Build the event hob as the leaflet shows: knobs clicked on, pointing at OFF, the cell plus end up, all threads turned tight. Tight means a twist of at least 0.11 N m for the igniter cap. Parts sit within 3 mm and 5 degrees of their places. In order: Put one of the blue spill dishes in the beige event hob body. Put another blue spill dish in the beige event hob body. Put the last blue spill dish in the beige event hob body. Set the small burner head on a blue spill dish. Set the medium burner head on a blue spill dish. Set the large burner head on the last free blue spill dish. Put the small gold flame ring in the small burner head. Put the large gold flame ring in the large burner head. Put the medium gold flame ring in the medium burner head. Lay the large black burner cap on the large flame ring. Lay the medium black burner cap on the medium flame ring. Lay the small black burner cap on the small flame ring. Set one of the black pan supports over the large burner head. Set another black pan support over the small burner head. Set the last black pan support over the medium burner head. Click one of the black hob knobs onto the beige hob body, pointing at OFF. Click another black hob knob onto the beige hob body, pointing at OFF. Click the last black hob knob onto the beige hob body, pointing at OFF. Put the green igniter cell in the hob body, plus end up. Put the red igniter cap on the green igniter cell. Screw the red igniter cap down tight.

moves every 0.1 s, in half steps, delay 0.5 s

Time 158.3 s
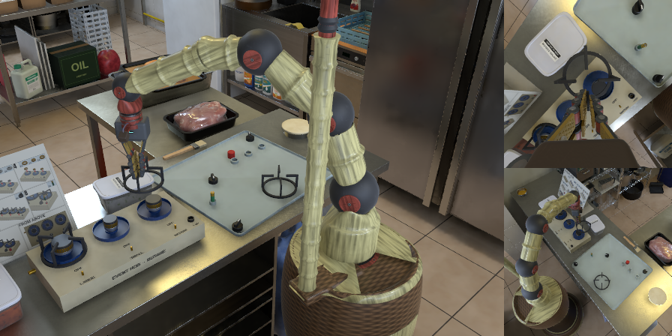C533 R409718573500600500600500494006e502611542

R483534461
R496542486
R501542499501500501500
R504532501
R503516500
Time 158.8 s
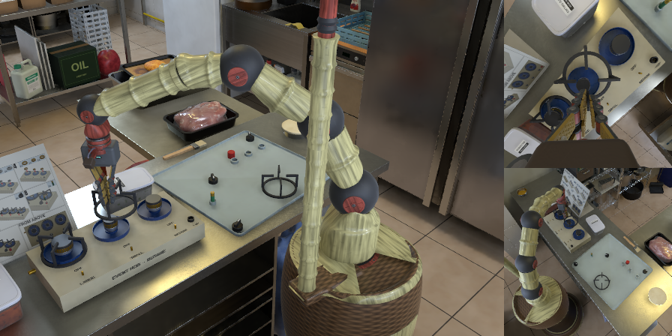C533 R394722546501600500600499493006e492617532

hold
hold
hold
hold
hold
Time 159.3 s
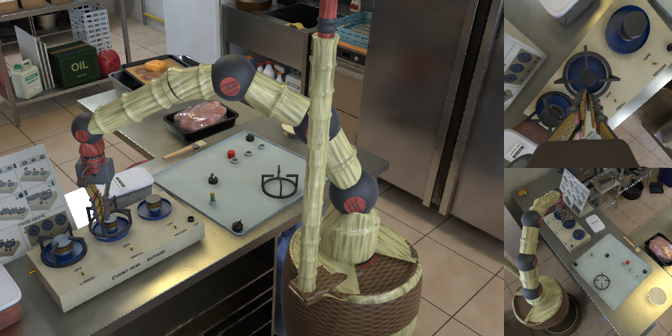C533 R392733542500600500600500493006e489621532

hold
R504494498
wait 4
R503498500
R501500501
R501504501
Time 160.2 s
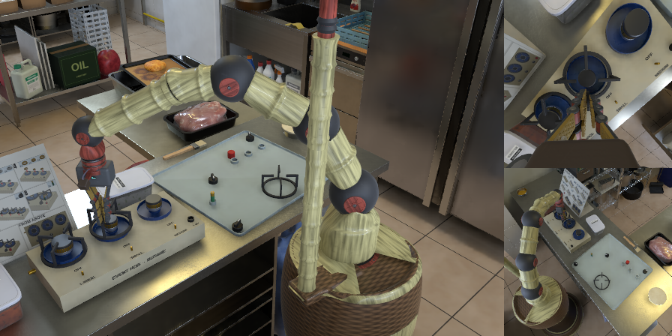C533 R392733542500600500600500493006e489621532

R503504500
R504506498
R504506498
R503506500
R503506500
R503504500
R504504498
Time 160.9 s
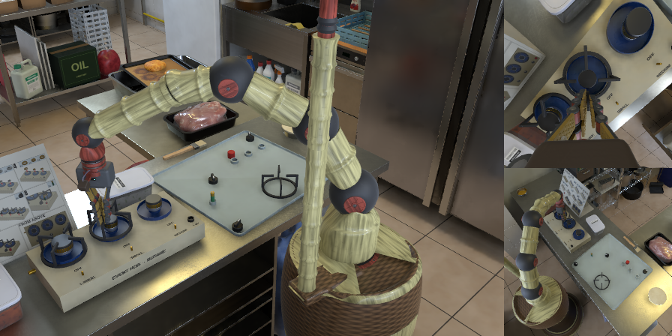C533 R392735543500600500600500493006e489622532

R504502498
hold
R503494500
hold
hold
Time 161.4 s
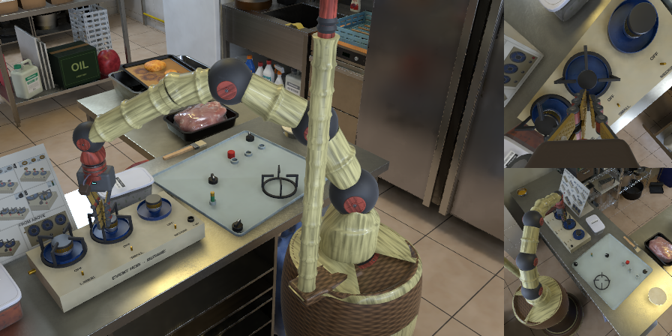C533 R392738543500600500600500493006e488623532

hold
hold
hold
R504496498500500500510
hold
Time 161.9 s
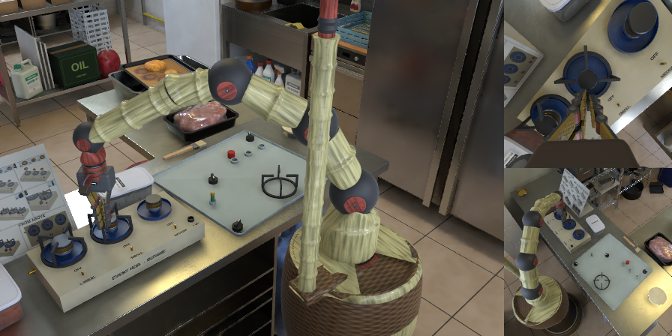C533 R392738543500600500600500492006e488623532

hold
hold
hold
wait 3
R504480501
R509466502500500500504
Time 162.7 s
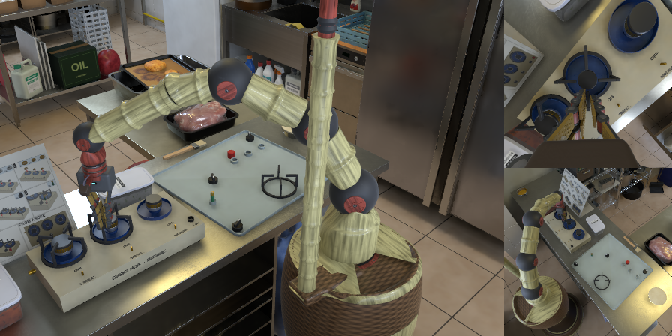C533 R392738542500600500600500493016e488623532

R528460514
R556466528
R585472549
R607474563
R622482570500498500500
R623486572
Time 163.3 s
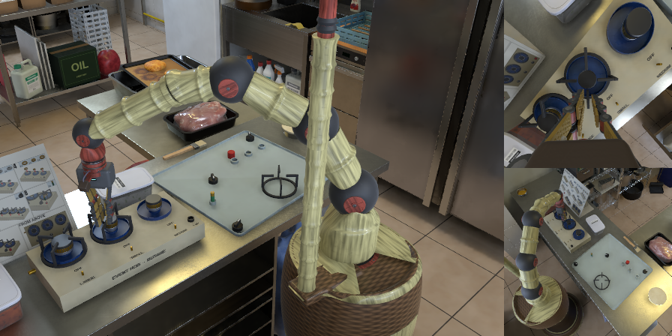C533 R394733543500600500600500493016e490620532

R625490570500498497500
R625492570500498497500
R623494572501496499500
R625494573
R625494573503498497500
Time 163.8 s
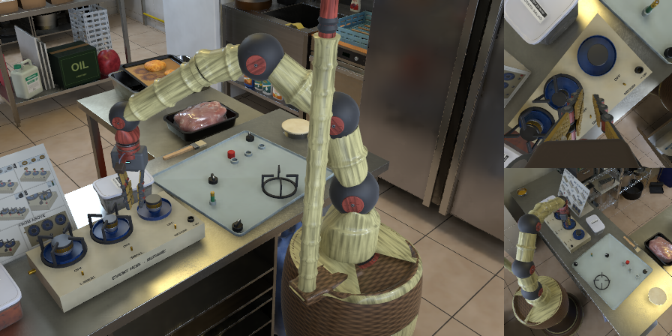C533 R419728559499600500600501493020e510607537

R625496573501498496500
R625498573
R625500573501496499500
R626500574
R628504573
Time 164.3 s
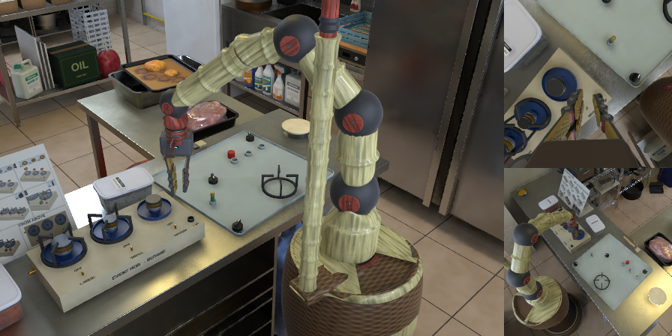C533 R449727577499600500600501495020e530599540

R625506573501498496500
R623510572
R622516573503496497500
R622522573
R622532570
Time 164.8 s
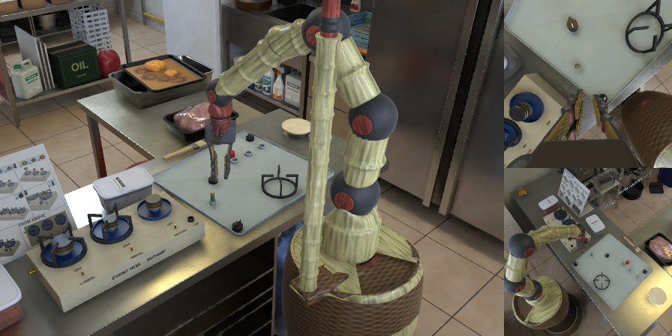C533 R480728596498600499600502498020e545595541

R615542567
R591554554501498496500
R565558539
R535552521
R516538509
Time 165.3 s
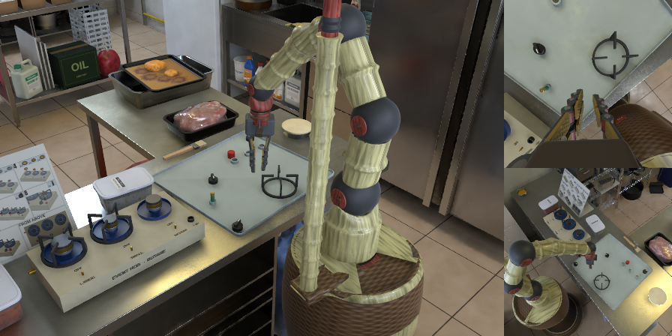C533 R510733614498600499600502500020e553596546

R504518501
R501506499
hold
hold
hold
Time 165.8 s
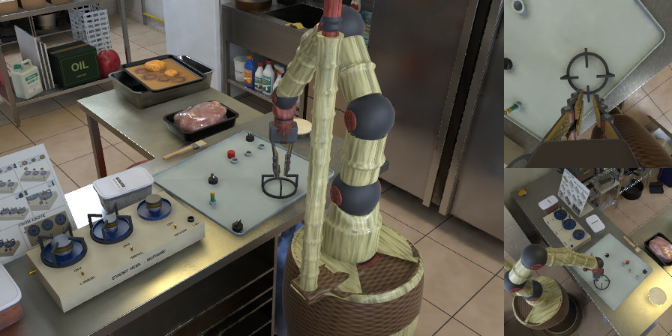C533 R524746623500600499600500501020e553600557

R500506500
R499514499
R499524499
R500526500501500501480
R500522500
R501514499
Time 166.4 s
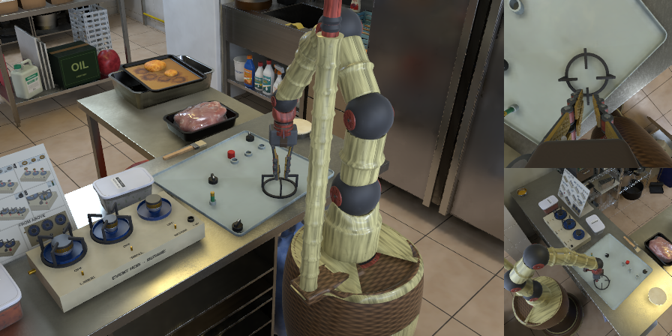C533 R524747623500600500600500501020e552601558

hold
hold
hold
hold
hold
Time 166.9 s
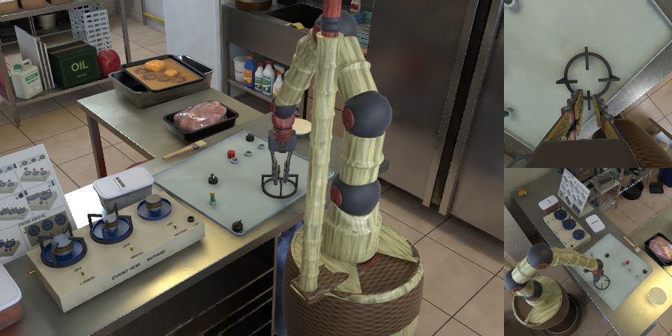C533 R524754623500600500600500501020e550603562

hold
hold
hold
R501478499
R497456497
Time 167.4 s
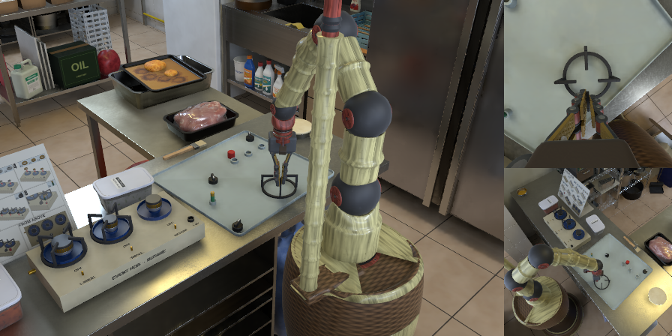C533 R524754623500600500600500501006e550603562

R485422492
R471400482500502500500
R444392467
R418402454500502500500
R396422443
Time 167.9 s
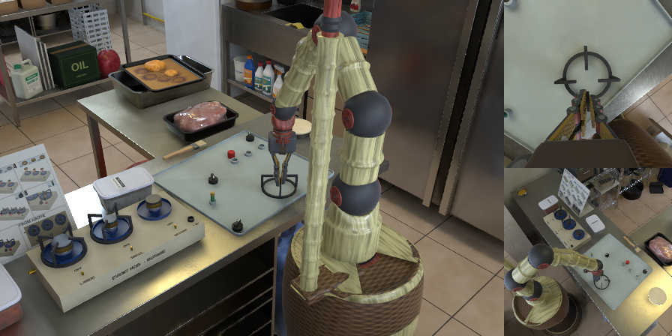C533 R524752623500600500600500501006e551602560

R386442439499502501500
R380460437
R378470435499504501500
R377478434
R375486433499504504500
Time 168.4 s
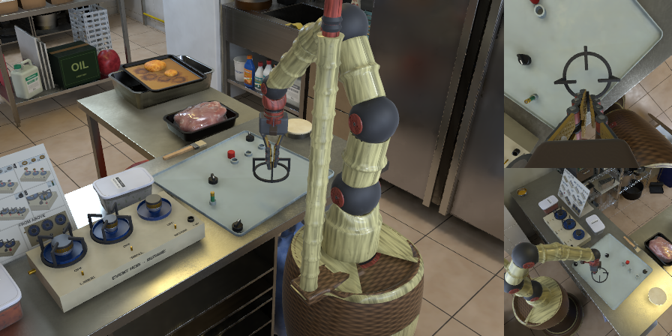C533 R511730616501600501600499499006e553595544

R377492431
R375494433499504504500
R375496433
R375498433500502503500
R375498433500502503500
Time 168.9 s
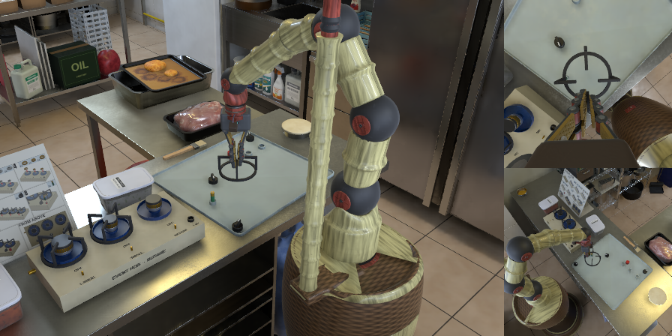C533 R480722600502600501600498497006e544595542

R378498432
R386500436500502503500
R396502443500502503500
R419506455
R441510467
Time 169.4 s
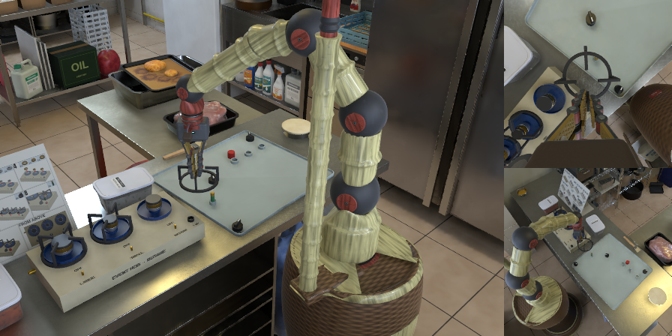C533 R449722583501600500600499494006e527599542

R471522482
R491534492
R501538499
R503530500
R501514499
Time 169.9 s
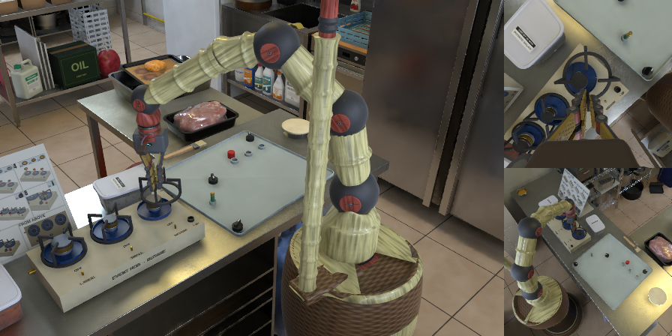C533 R423724569501600500600499493006e512606540

R503502497
hold
hold
hold
hold
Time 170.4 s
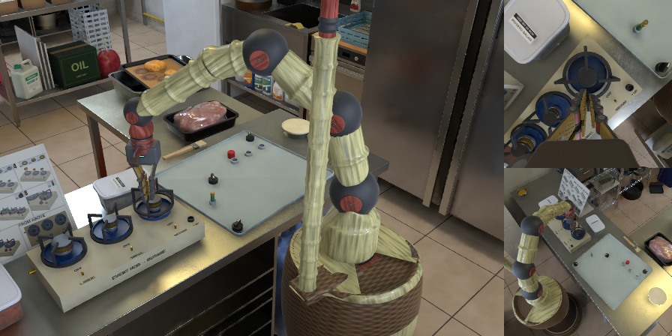C533 R420733567500600500600500493006e508609541

hold
hold
R503496503
R503498505
R503502505
R503506503
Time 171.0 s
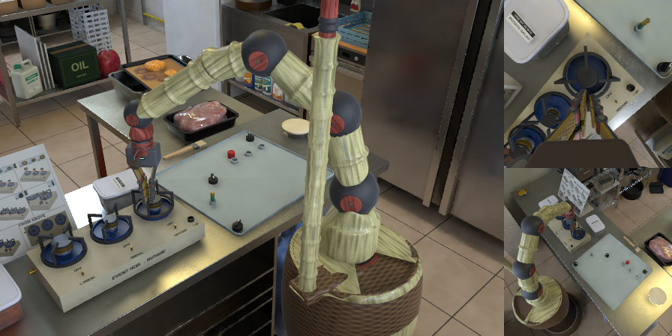C533 R420733567500600500600500493006e508609541

R503506500
R503506500
R504506498
R504506498
R503506500
R503506500
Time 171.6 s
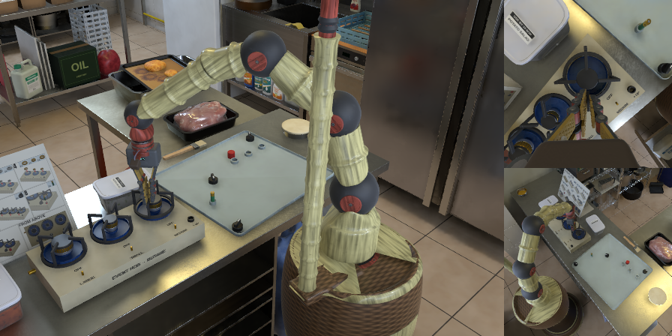C533 R420735568500600500600500493006e507610542

R503504500
hold
hold
R503496500
hold
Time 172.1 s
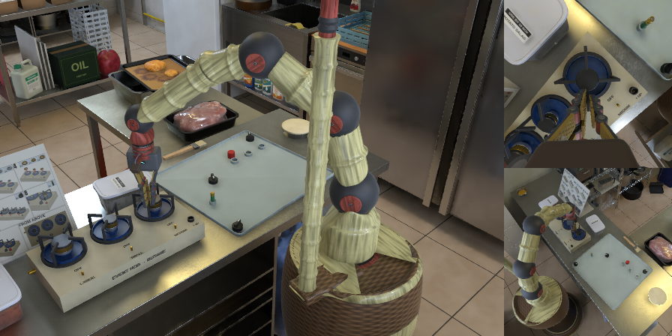C533 R420737568500600500600500493006e506611542

hold
hold
R503494500
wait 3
R504494498501500501510
R504498498500500500500
R504500498
hold
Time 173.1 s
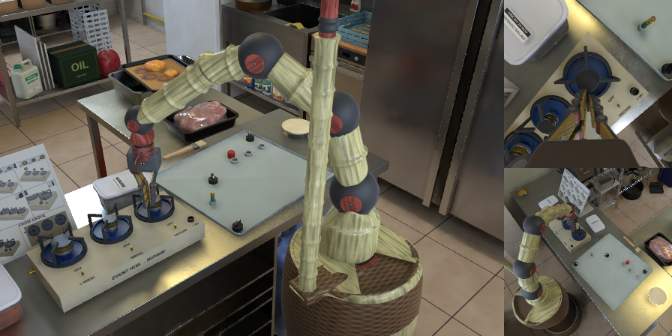C533 R420738568500600500600500493006e506611542

hold
hold
hold
hold
hold
R503494500
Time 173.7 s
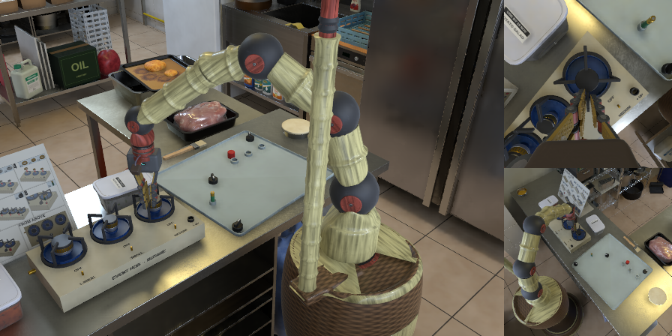C533 R420738568500600500600500493016e505611542

R503482500
R508466499500502500507
R528456501
R555458504500504500500
R588466509500510500500
R614474513500516500500
R630484513500520500500
R633492513500522500500
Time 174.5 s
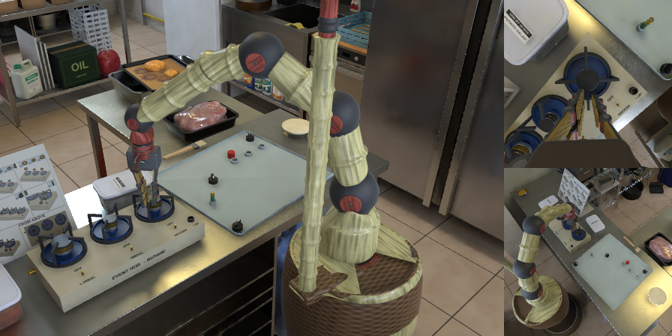C533 R421734568500600500600500492016e509609541

R633500513499524499500
R634508514500524497500
R630524513500524497500
R624542514500524497500
R605568511500522497500
